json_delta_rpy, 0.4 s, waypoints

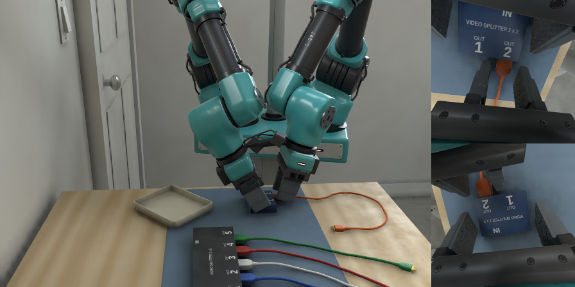R 614 21 31, -12 48 -87, 97 26 0, 83. L 577 77 25, 7 -26 -96, -97 -26 0, 35. Camera 1517 126 483, -92 -20 -35, -21 98 -1

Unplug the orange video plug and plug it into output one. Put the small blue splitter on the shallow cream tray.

{"right": {"position": {"x": -0.6, "y": 0.1, "z": -8.9}}, "left": {"position": {"x": 0.0, "y": 0.0, "z": -7.0}, "rotation": {"roll": 0.0, "pitch": -0.1, "yaw": 0.0}}}
